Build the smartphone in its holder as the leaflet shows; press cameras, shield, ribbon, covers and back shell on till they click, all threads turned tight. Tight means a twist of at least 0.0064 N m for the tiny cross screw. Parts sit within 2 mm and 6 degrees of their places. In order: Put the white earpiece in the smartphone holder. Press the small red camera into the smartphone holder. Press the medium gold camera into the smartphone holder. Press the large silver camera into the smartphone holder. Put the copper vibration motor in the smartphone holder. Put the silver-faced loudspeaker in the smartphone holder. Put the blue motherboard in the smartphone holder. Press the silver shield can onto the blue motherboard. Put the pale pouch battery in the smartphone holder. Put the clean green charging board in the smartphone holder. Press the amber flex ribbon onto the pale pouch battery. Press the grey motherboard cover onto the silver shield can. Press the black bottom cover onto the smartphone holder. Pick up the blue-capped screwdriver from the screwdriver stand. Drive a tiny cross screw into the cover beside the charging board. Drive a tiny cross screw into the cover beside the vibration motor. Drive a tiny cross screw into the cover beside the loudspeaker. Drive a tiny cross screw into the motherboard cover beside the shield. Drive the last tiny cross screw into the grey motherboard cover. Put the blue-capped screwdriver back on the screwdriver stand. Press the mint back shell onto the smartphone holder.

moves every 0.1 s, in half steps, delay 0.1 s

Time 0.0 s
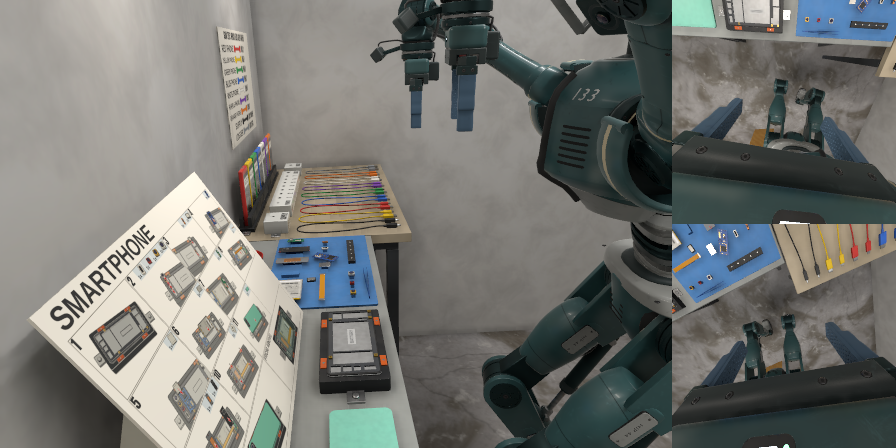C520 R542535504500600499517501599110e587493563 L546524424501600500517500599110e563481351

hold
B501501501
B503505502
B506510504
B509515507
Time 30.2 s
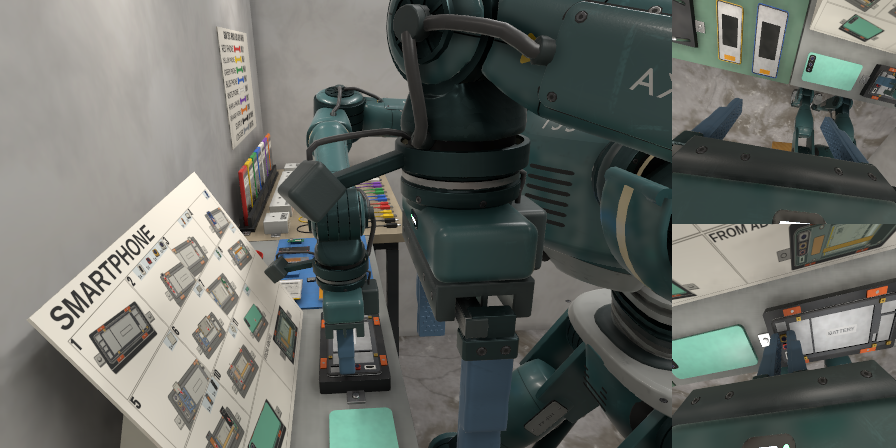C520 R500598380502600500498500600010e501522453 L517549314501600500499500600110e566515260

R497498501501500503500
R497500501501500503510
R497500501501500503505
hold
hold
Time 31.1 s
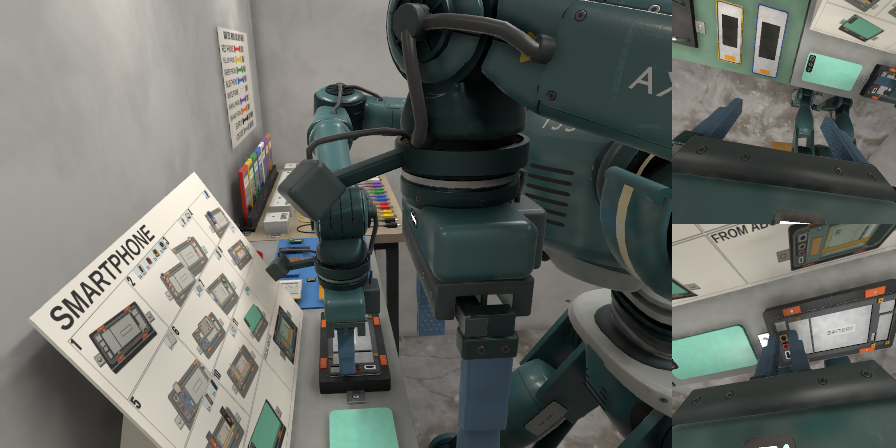C520 R500596380500600501498500600015e501520453 L517549314501600500499500600110e566515260

R503472558
R503482584
R505494601
R505500608
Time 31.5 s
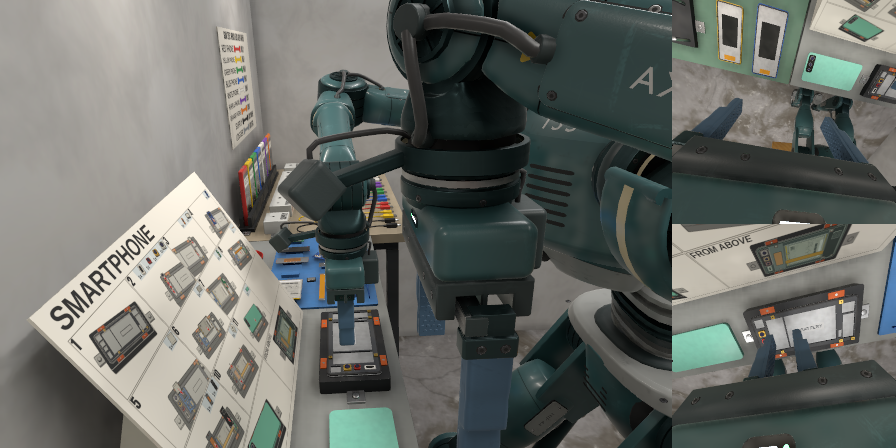C520 R500591389500600500498500600025e503516465 L517549314501600500499500600110e566515260

R506502606
R505500608e549494602
R505500608e556498597
R505500608e567504598
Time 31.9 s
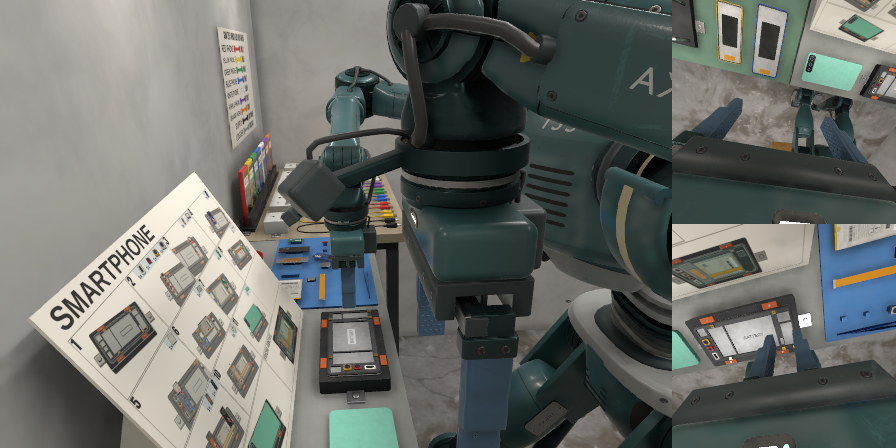C520 R501591416500600500498500600025e511516488 L517549314501600500499500600110e566515260

R506502606e574506591
R506500606e583510587
R506500604500502500500e587514576
R503508595e581520560
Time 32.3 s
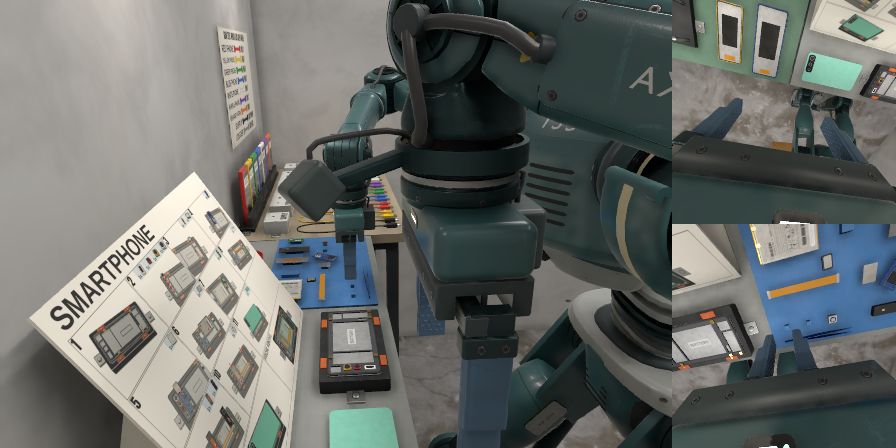C520 R502591440500600500498500600025e528517509 L517549314501600500499500600110e566515260

R504516579501500498500e564518541
R502524548
R498524515
R498516499
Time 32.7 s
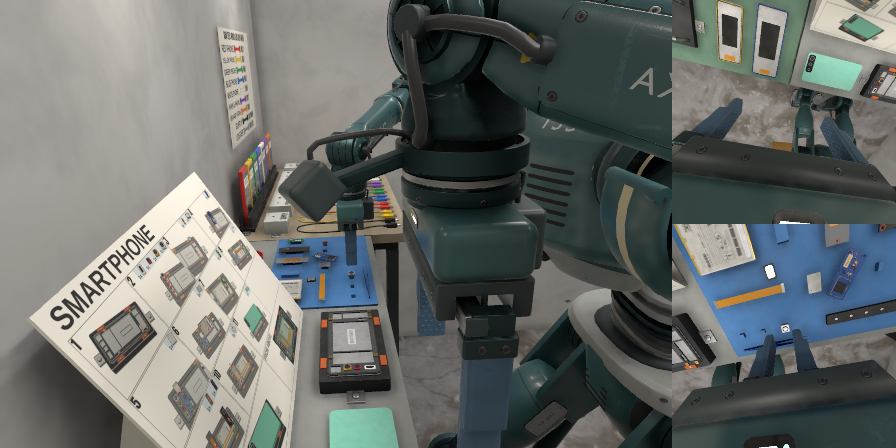C520 R503594457500600500498500600025e543521519 L517549314501600500499500600110e566515260

hold
R500500500
hold
R500502500
R500512500
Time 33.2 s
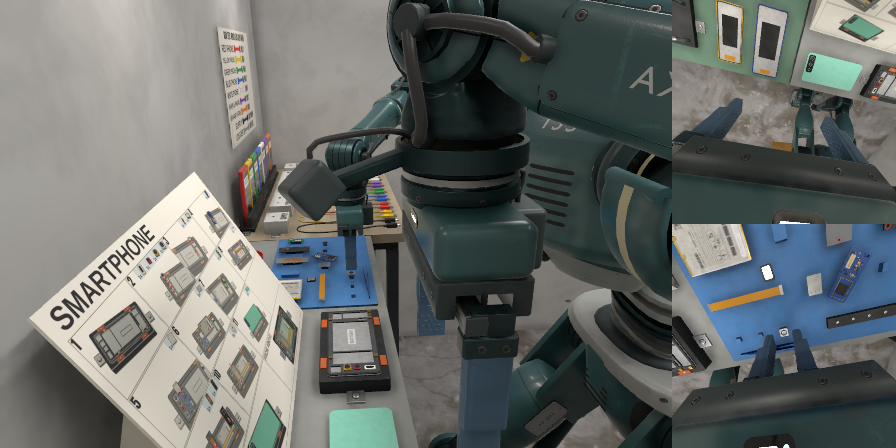C520 R503596457501600500499500600025e542522519 L517549314501600500499500600110e566515260

R500522500
R499520502
R499512502
R500506500
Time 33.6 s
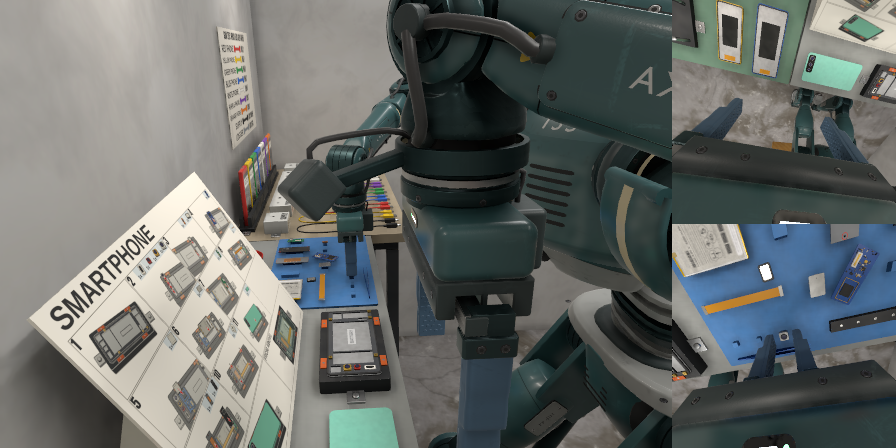C520 R503599457501600500499500600025e541523518 L517549314501600500499500600110e566515260

hold
hold
R500500500500500500475
hold
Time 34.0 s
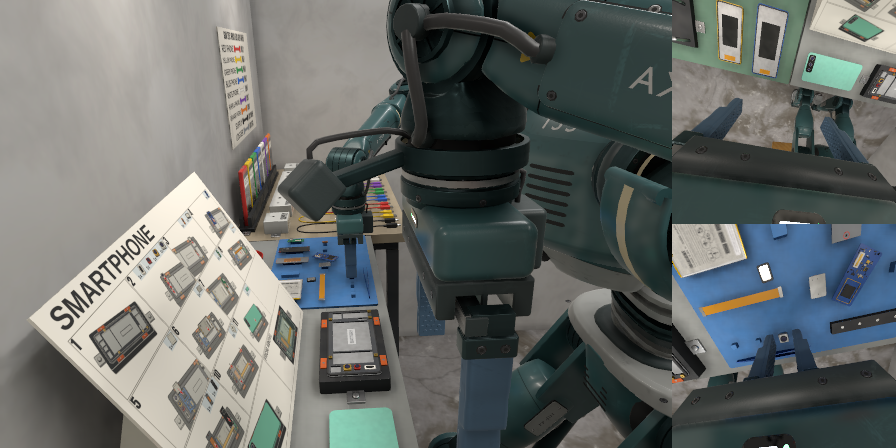C520 R503600457501600500499500600025e541523518 L517549314501600500499500600110e566515260

hold
hold
hold
hold
hold
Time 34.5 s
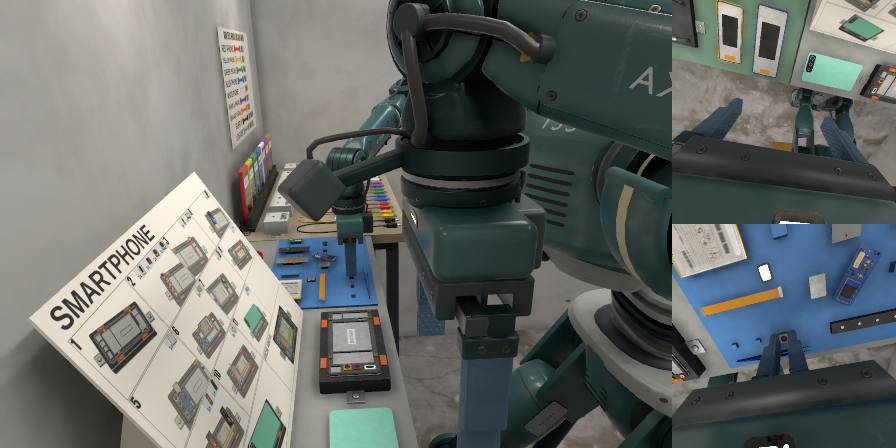C520 R503600457501600500499500600012e541523518 L517549314501600500499500600110e566515260

hold
R500490500
R499478497
R500462488
R499452471
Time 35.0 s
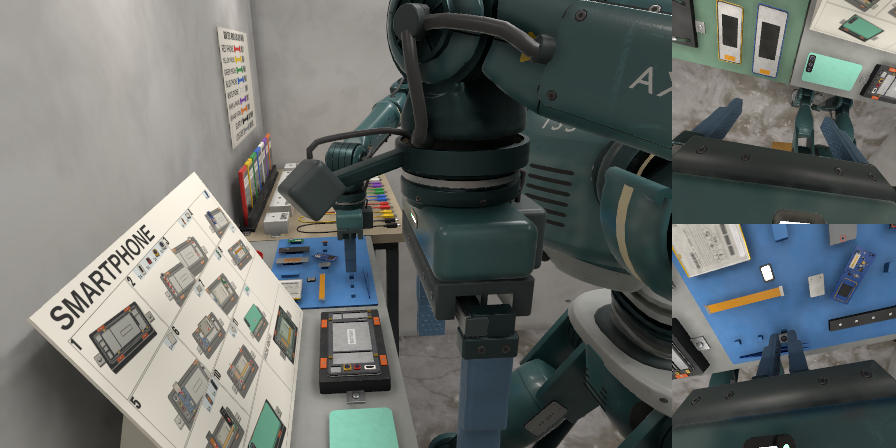C520 R503597457501600500499500600012e541522518 L517549314501600500499500600110e566515260

R496466441
R491488413e422476444
R489498402e413476427
R489500402500500500500
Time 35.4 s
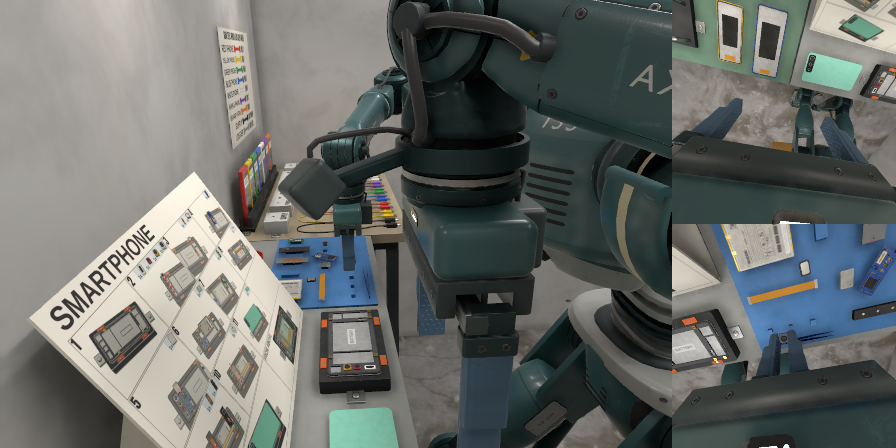C520 R502591442501600501498499600012e531518511 L517549314501600500499500600110e566515260

R491500402
R491500402
R490500401
R490500403
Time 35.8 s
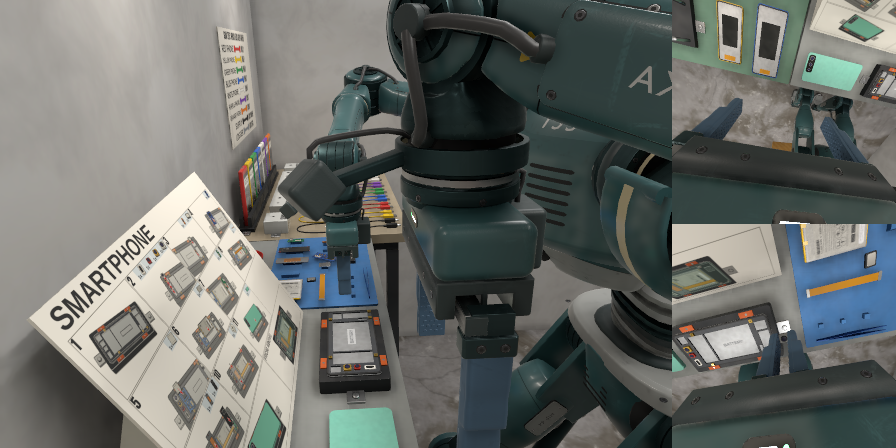C520 R499591420501600501499499600012e515516493 L517549314501600500499500600110e566515260

R490500403
R490500401e464498404
R490500401
R490502403
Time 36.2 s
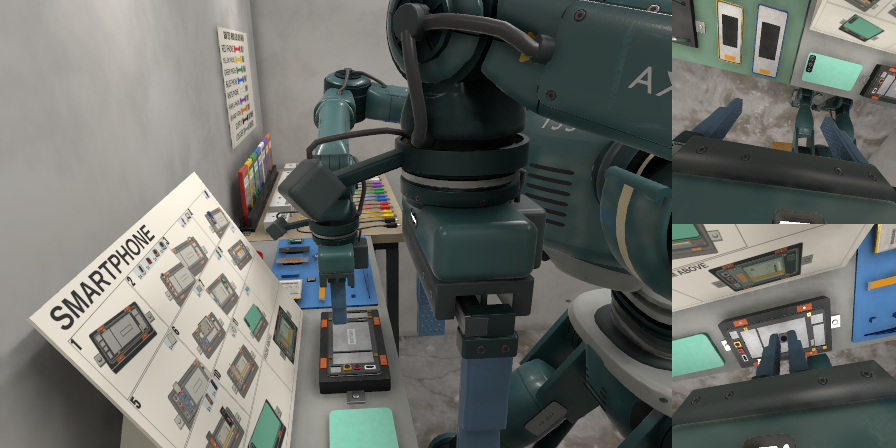C520 R498591401501600501499499600012e505516473 L517549314501600500499500600110e566515260

R493508414
R494514431
R497520463
R496522491
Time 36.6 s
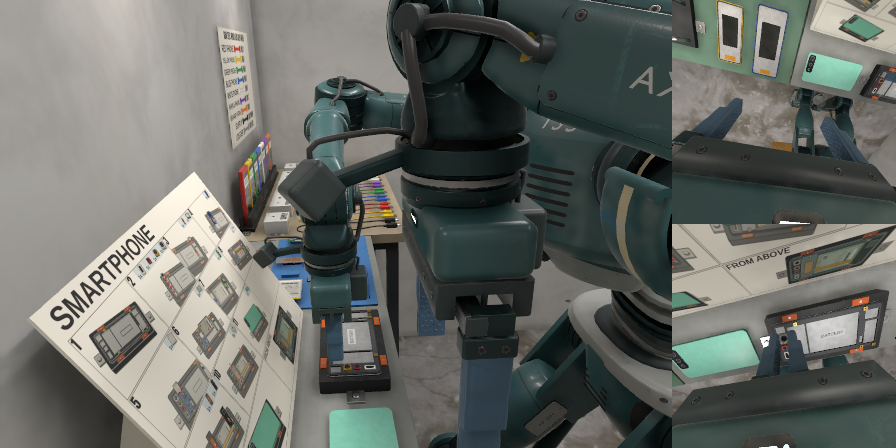C520 R496593381501600501499499600012e501519454 L517549314501600500499500600110e566515260

R497514501
R499506502
hold
hold
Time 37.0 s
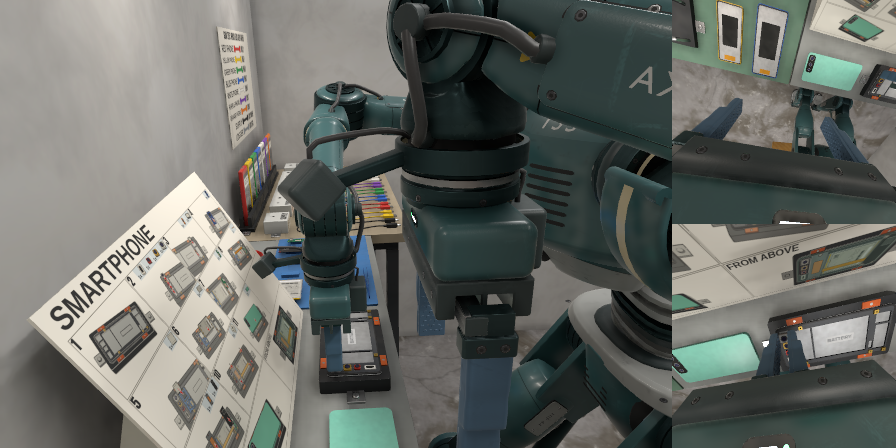C520 R496596380501600500499500600012e501521453 L517549314501600500499500600110e566515260

R500500500501500498500
R500502500500500496500
R500504500
R499504502
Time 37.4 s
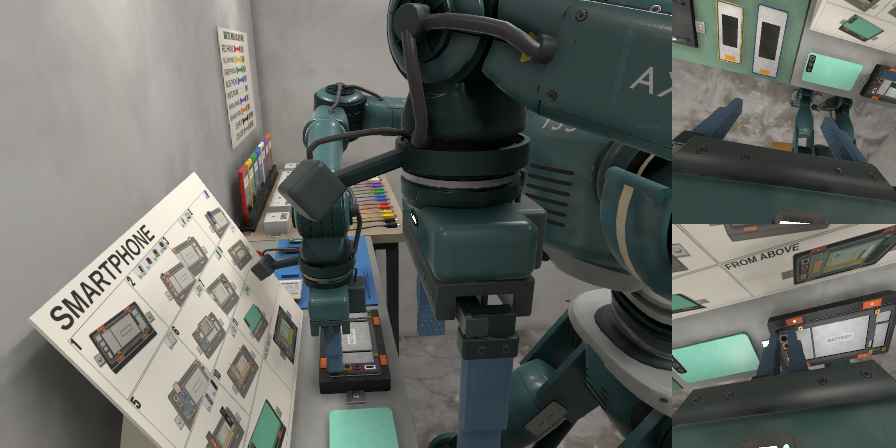C520 R496596380503600500499500600012e501521453 L517549314501600500499500600110e566515260

R499504502
R500504500
hold
hold
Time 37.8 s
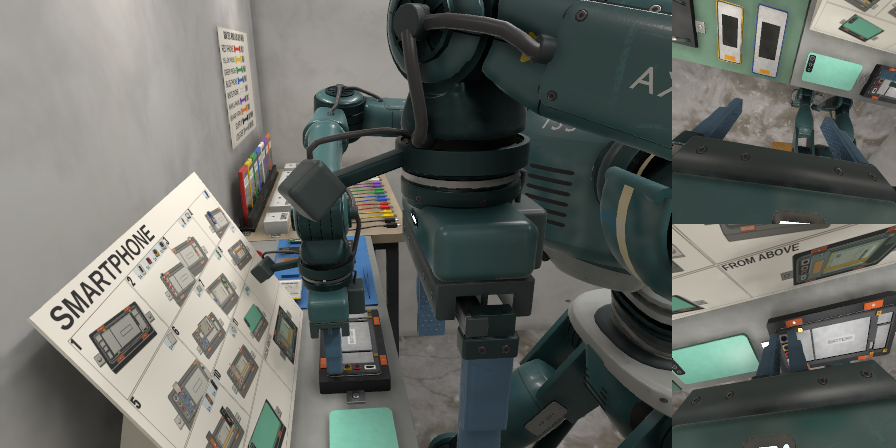C520 R496597380503600500499500600012e501522453 L517549314501600500499500600110e566515260

hold
R502502501
R502506501
R502508501
R502512504
hold
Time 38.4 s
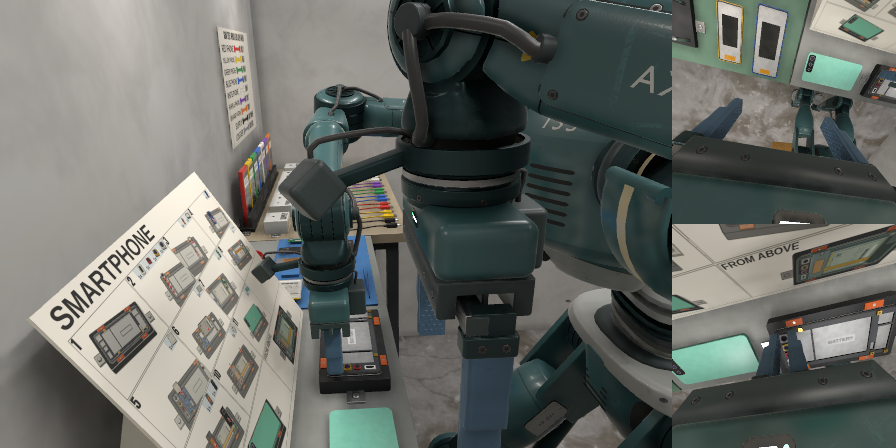C520 R496597380502600500499500600012e501522453 L517549314501600500499500600110e566515260

hold
R502504501
R500500500
R500498500
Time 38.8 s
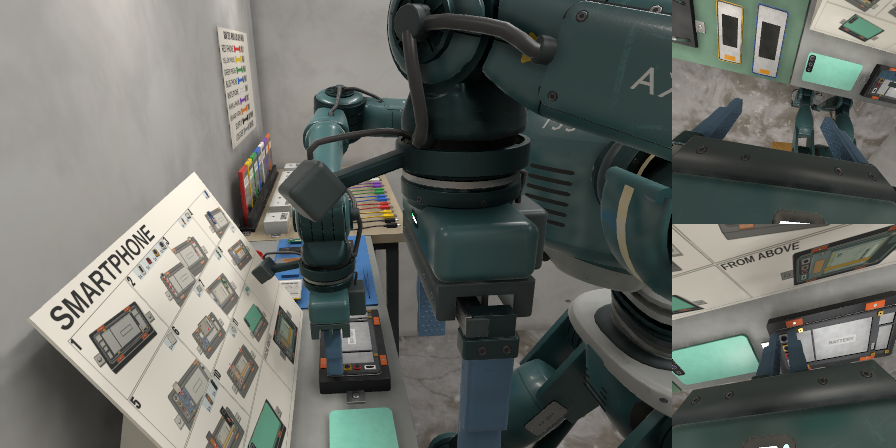C520 R496598380502600500499500600012e501522453 L517549314501600500499500600110e566515260

R500496500
hold
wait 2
R500498500498498499510
R500498500498498499505
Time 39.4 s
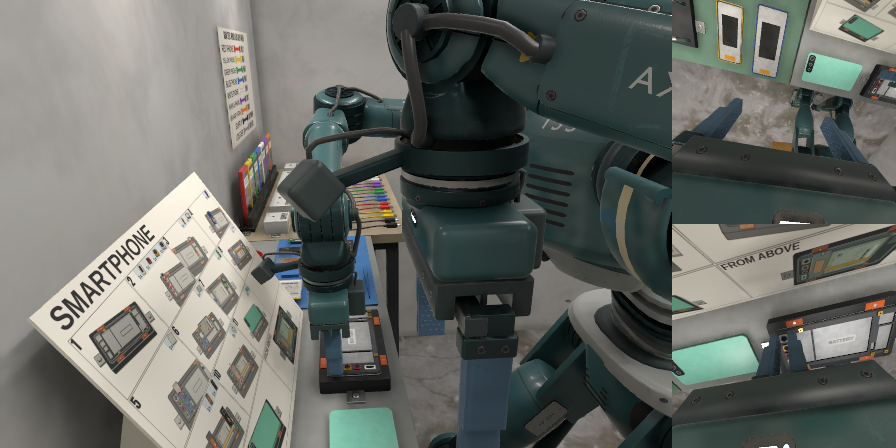C520 R496598380503600500499500600012e501522453 L517549314501600500499500600110e566515260

R501498503501500498500
R500490500
R500480504
R498472527
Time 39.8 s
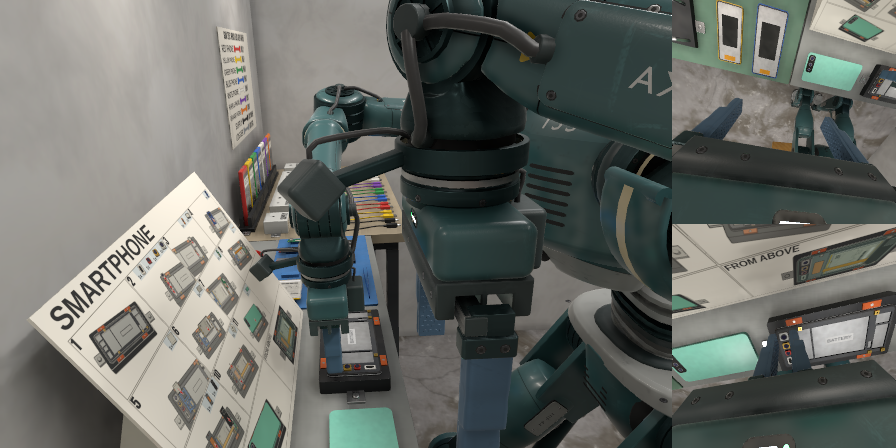C520 R496596380504600500498500600017e501522453 L517549314501600500499500600110e566515260

R497470552
R495482579
R494494596499500502500e520484591
R493500605
